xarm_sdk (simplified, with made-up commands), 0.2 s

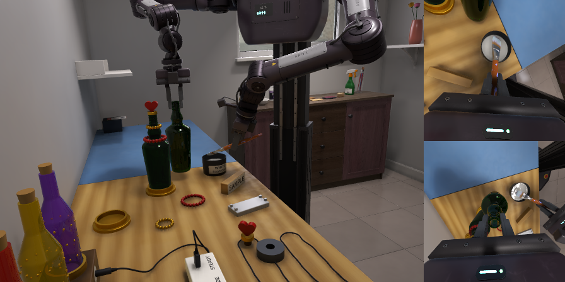R 330 -288 266, 0 0 -100, -55 83 0, 26. L 244 -111 112, -12 -38 -92, -96 -19 21, 10. Base. Camera 1203 327 429, -84 -47 -27, -47 88 -6
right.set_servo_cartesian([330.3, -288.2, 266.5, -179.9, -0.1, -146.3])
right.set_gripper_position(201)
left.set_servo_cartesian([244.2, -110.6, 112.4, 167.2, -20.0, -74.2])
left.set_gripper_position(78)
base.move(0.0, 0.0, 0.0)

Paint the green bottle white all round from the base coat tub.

right.set_servo_cartesian([330.7, -288.6, 267.6, -180.0, -0.1, -149.3])
right.set_gripper_position(0)
left.set_servo_cartesian([244.4, -106.5, 115.5, 166.5, -24.1, -72.4])
left.set_gripper_position(0)
